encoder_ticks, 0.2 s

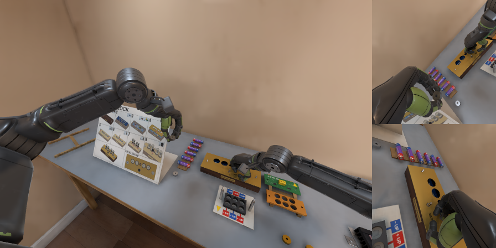R joints 76 44 -83 102 61 -56 32, 533 -118 835, 0 1 -100, 85 52 1, 4, tips 17 33 106, 18 60 107, 7 44 74, -10 40 66, -22 39 59. L joints 100 50 -74 110 85 -79 34, 477 149 1043, -2 0 -100, -88 47 2, 14, tips 15 -31 125, 24 -60 126, 6 -59 126, -10 -42 57, -22 -41 52. Torso joints 335. Base. Camera 110 19 1327, 84 18 -52, 21 -98 0
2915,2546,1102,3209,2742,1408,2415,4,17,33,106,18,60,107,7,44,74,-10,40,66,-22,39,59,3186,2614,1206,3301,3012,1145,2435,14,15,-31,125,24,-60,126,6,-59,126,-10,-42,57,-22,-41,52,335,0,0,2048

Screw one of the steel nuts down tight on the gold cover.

2903,2542,1098,3202,2735,1416,2414,4,17,33,106,18,61,108,7,44,74,-10,40,65,-21,40,59,3186,2613,1206,3298,3012,1145,2433,0,16,-40,123,23,-55,124,6,-55,124,-10,-42,57,-21,-41,53,335,0,0,2048
